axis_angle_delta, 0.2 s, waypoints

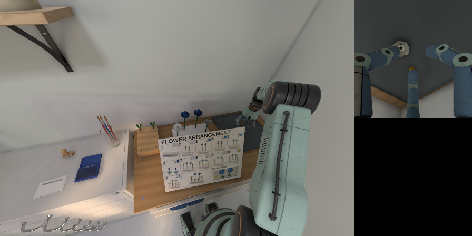R 439 -417 873, 0 1 -100, 98 22 1, 47, tips 0 -32 146, 27 16 146, -27 16 147. Base. Camera 50 187 1509, 66 -20 -72, -28 -96 0

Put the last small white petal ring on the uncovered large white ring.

position: -1.3 -2.0 -1.3; rotation: -0.20 0.04 -0.98 2.7; gripper: 4.7; thumb: 0.0 0.0 0.0; index: 0.0 0.0 0.0; middle: 0.1 -0.1 0.0
base: 0.0 0.0 0.0
